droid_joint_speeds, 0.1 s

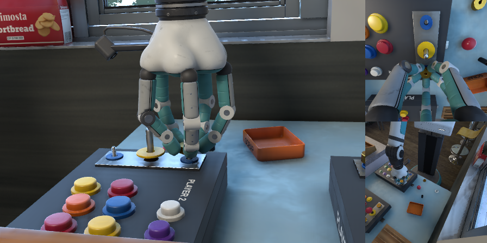R joints 2 48 97 0 35 -26, 614 -20 878, 0 0 -100, 92 40 0, 20, tips 0 -19 146, 17 -5 146, 11 15 147, -10 14 147, -18 -6 146. Torso joints 765. Base. Camera 619 -515 1050, -2 96 -28, 100 1 -5

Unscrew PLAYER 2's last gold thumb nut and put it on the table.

[0.00, 0.00, 0.00, 0.00, 0.00, 0.00, 0.96, 0.000, 0.000, 0.000, 0.000, 0.000, 0.000, 0.000, 0.000, 0.000, 0.000, 0.000, 0.000, 0.000, 0.000, 0.000, 0.000, 0.000, 0.000, 0.00]
